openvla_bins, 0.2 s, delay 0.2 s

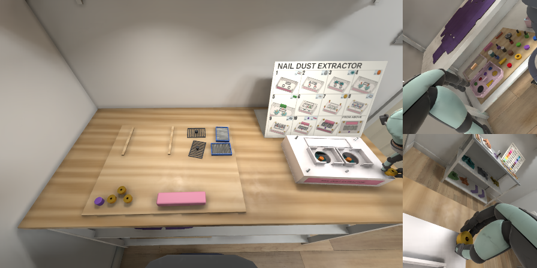R 590 115 467, 0 65 76, 89 35 -30, 17, tips 13 24 104, 21 53 105, 6 54 105. L -331 632 563, 0 66 75, 0 75 -66, 81, tips 13 10 103, 18 -89 104, 3 -89 105. Base. Head 0 38. Camera 1309, 0 -66 -75

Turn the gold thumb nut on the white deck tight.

128 127 128 129 109 108 62 127 125 128 128 129 128 128 130 128 128 128 128 128 128 128 255 128 128 128 128 128 128 128 128 128 128 128 128 128 128
